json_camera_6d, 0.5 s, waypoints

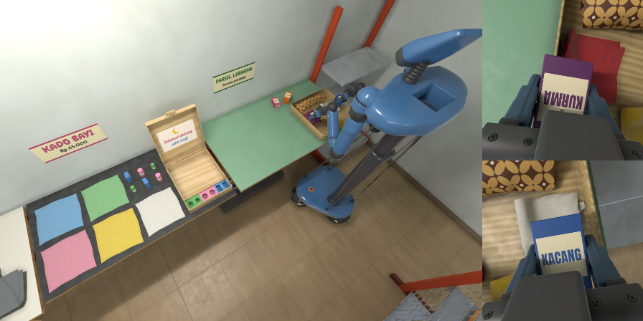R 842 -514 1990, -26 17 95, 86 -40 31, 59. L 571 -352 1861, -31 10 95, 85 -42 32, 58. Base. Camera 2323, 5 -54 -84
{"right": {"position": [0.842, -0.514, 1.990], "rotation": [-0.437, -0.898, 0.043, 0.860, -0.404, 0.311], "gripper": 0.059}, "left": {"position": [0.571, -0.352, 1.861], "rotation": [-0.430, -0.902, -0.042, 0.848, -0.419, 0.323], "gripper": 0.058}, "base": [0.000, 0.000, 0.000]}

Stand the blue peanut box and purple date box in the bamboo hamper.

{"right": {"position": [0.888, -0.440, 1.984], "rotation": [-0.466, -0.884, 0.035, 0.842, -0.431, 0.325], "gripper": 0.056}, "left": {"position": [0.635, -0.302, 1.875], "rotation": [-0.446, -0.894, -0.041, 0.838, -0.434, 0.330], "gripper": 0.056}, "base": [0.000, 0.000, 0.000]}
